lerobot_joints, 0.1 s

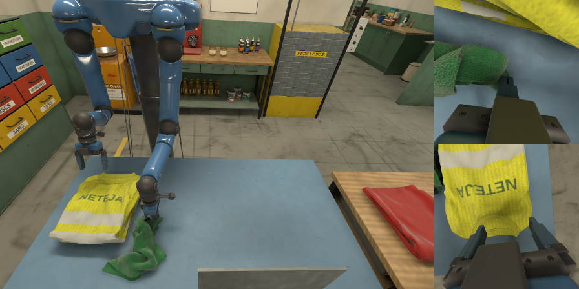R joints -22 -2 123 -4 -103 11, 438 -86 974, 30 5 -95, 17 -99 0, 94. L joints 2 19 69 0 -88 -82, 550 229 819, 0 0 -100, -99 -17 0, 2. Torso joints 756. Base. Camera 1014 539 1690, -76 -7 -65, -13 99 5
{"right_j1.pos": -22.2, "right_j2.pos": -2.4, "right_j3.pos": 123.0, "right_j4.pos": -3.9, "right_j5.pos": -103.1, "right_j6.pos": 10.9, "right_grip.pos": 100, "left_j1.pos": 1.5, "left_j2.pos": 19.3, "left_j3.pos": 68.7, "left_j4.pos": -0.3, "left_j5.pos": -87.9, "left_j6.pos": -81.8, "left_grip.pos": 3, "t1.pos": 755.9, "forward.pos": 0.0, "left.pos": 0.0, "turn_left.pos": 0.0}

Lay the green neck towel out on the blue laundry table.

{"right_j1.pos": -22.2, "right_j2.pos": -2.4, "right_j3.pos": 123.0, "right_j4.pos": -3.9, "right_j5.pos": -103.1, "right_j6.pos": 10.9, "right_grip.pos": 100, "left_j1.pos": 1.9, "left_j2.pos": 18.7, "left_j3.pos": 71.2, "left_j4.pos": -0.3, "left_j5.pos": -89.4, "left_j6.pos": -82.1, "left_grip.pos": 1, "t1.pos": 755.8, "forward.pos": 0.0, "left.pos": -0.1, "turn_left.pos": 0.0}
